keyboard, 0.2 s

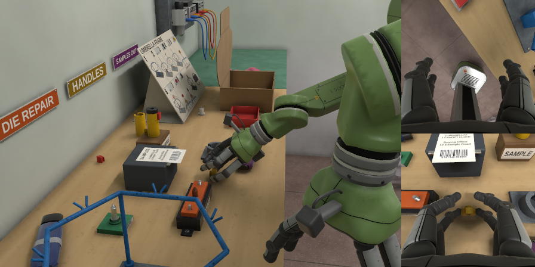R 15 490 894, -76 64 12, 16 0 99, 23, tips 19 -20 147, 18 19 147, -18 22 147, -18 -21 147. L 141 344 343, -10 100 1, -62 -7 78, 126, tips 18 74 147, 18 -74 147, -18 -74 147, -18 74 147. Base. Camera 522, -1 40 92, 100 3 0

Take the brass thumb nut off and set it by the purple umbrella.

R> x10 thumb 0 5 1 index 0 -3 0 middle 0 5 0
